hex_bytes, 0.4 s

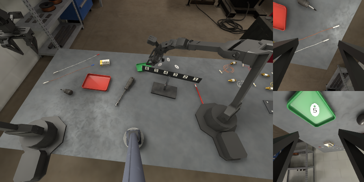R 81 560 574, -58 79 20, -36 -3 -93, 66. L -517 379 446, -1 100 1, -99 -1 -11, 66. Camera 652, 0 86 51, 100 0 0

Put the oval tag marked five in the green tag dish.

7F67FE6E78018027F100E800800800800800800000
